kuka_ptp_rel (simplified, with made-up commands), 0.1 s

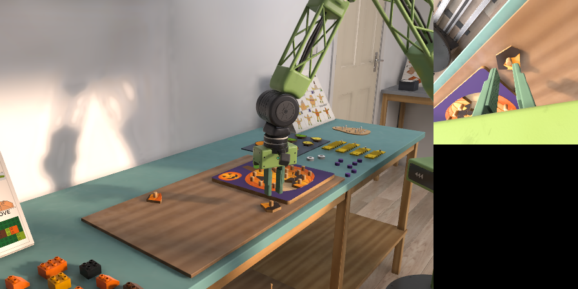R joints -3 37 116 -1 27 -95, 760 40 49, 0 0 -100, 99 15 0, 25. Torso joints 557. Base. Camera 1195 1026 497, -26 -93 -28, -96 27 0

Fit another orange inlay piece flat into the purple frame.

PTP_REL {A1 -0.01, A2 0.10, A3 -0.13, A4 0.57, A5 0.01, A6 -0.84}
